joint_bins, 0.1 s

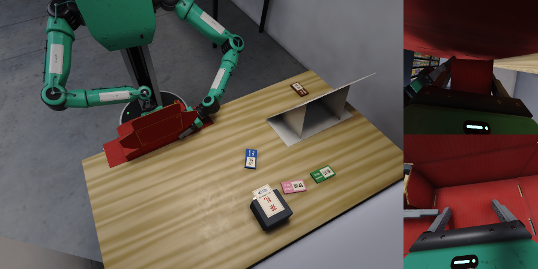R joints 67 16 -104 104 17 -73 91, 561 51 798, 67 17 -72, 25 -97 0, 100. L joints 39 47 -61 91 124 -40 100, 590 133 821, 18 -90 -39, 98 19 0, 83. Torso joints 640. Base. Camera 1278 98 1777, -54 12 -83, 27 96 -3

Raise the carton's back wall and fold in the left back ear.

128 128 128 128 128 128 128 232 135 129 119 130 116 130 140 194 128 128 128 128
